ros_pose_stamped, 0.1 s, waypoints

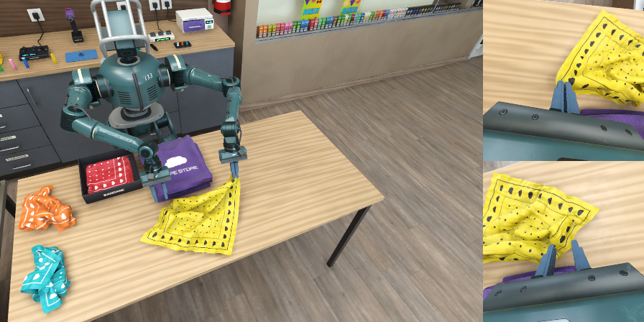R 628 -48 127, 41 -1 -91, -1 -100 1, 31. L 656 271 155, 38 -2 -92, -16 -99 -5, 2. Base. Camera 1397 -112 1102, -61 34 -72, 43 90 6
right_pose: {position: {x: 0.6275, y: -0.0483, z: 0.1271}, orientation: {x: 0.978, y: -0.002, z: 0.208, w: 0.006}}
right_gripper: {position: 0.0306}
left_pose: {position: {x: 0.6563, y: 0.2714, z: 0.1553}, orientation: {x: -0.977, y: 0.085, z: -0.195, w: 0.007}}
left_gripper: {position: 0.0021}
base: {forward: 0.0000, left: 0.0000, turn_left: 0.000}

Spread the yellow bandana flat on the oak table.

right_pose: {position: {x: 0.6273, y: -0.0482, z: 0.1261}, orientation: {x: 0.980, y: -0.002, z: 0.201, w: 0.005}}
left_pose: {position: {x: 0.6566, y: 0.2704, z: 0.1553}, orientation: {x: -0.977, y: 0.085, z: -0.195, w: 0.007}}
left_gripper: {position: 0.0000}
base: {forward: 0.0000, left: 0.0501, turn_left: 0.000}
